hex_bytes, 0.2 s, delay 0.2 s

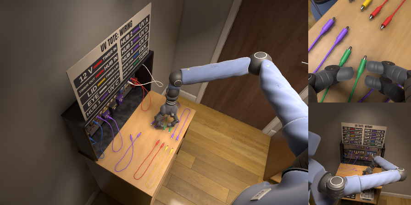R 150 1122 669, -8 93 -36, -99 -11 -6, 19, tips 0 -22 158, 15 20 160, -15 20 160. Base. Camera 1132, 5 79 61, 100 -7 0

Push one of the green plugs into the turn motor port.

80980A7DC800800800DFA800800800800800800800800800800800800
